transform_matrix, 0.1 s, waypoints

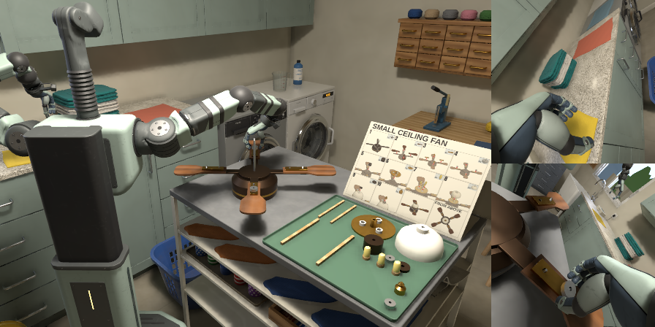R 464 -499 116, 0 -1 -100, 9 100 -1, 34, tips 12 16 104, 17 62 105, 4 62 105, -11 63 102. L 425 329 283, 0 0 -100, -99 -17 0, 48, tips 13 -9 104, 17 -70 106, 4 -70 105, -10 -71 103. Base. Camera -998 -497 712, 91 2 -42, 2 -100 -1
right matrix: -0.996 0.090 -0.001 0.464 0.090 0.996 -0.007 -0.499 0.001 -0.007 -1.000 0.116; gripper: 0.034; thumb: 0.012 0.016 0.104; index: 0.017 0.062 0.105; middle: 0.004 0.062 0.105; ring: -0.011 0.063 0.102
left matrix: 0.167 -0.986 0.004 0.425 -0.986 -0.167 0.000 0.329 0.001 -0.004 -1.000 0.283; gripper: 0.048; thumb: 0.013 -0.009 0.104; index: 0.017 -0.070 0.106; middle: 0.004 -0.070 0.105; ring: -0.010 -0.071 0.103
base: 0.000 0.000 0.000

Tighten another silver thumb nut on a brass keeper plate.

right matrix: -0.869 -0.495 0.003 0.466 -0.495 0.869 -0.010 -0.500 0.003 -0.010 -1.000 0.117; gripper: 0.033; index: 0.018 0.061 0.105; middle: 0.004 0.063 0.105; ring: -0.010 0.063 0.102
left matrix: 0.177 -0.984 0.004 0.425 -0.984 -0.177 -0.006 0.329 0.006 -0.003 -1.000 0.283; thumb: 0.013 -0.008 0.104; index: 0.018 -0.070 0.105; middle: 0.003 -0.070 0.106
